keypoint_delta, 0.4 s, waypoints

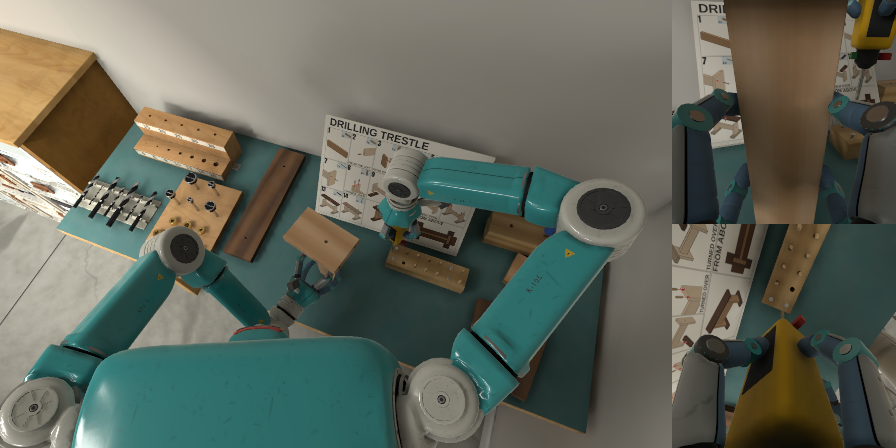R 85 794 375, 0 100 0, -70 0 -71, 34, tips 0 -25 122, 24 0 122, 0 23 122, -24 0 122. L -85 903 339, 58 0 81, 57 -71 -41, 79, tips 0 47 123, 45 0 122, 0 -45 122, -48 0 123. Base. Camera 1025, -6 90 44, 100 7 0

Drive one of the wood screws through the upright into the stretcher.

R497507499489501489510501510t500538469i452500450m500452451r548500452 L500500500491511506509490493t500460487i441494462m508560462r553492474 B500500500
